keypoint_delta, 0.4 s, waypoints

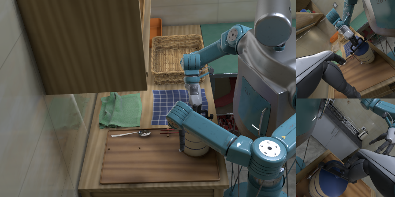R 124 1019 1133, -1 100 0, -3 0 -100, 0, tips 13 43 123, 20 50 125, 4 50 124. L 41 948 944, 0 100 0, 16 0 -99, 96, tips 15 12 123, 21 -104 125, 4 -106 125. Base. Camera 1221, -5 63 78, 100 7 0

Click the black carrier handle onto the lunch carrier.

R499500499502501502502501502t504513495i500491496m500497498 L500500500t500500500i500499500m500501500 B500500500
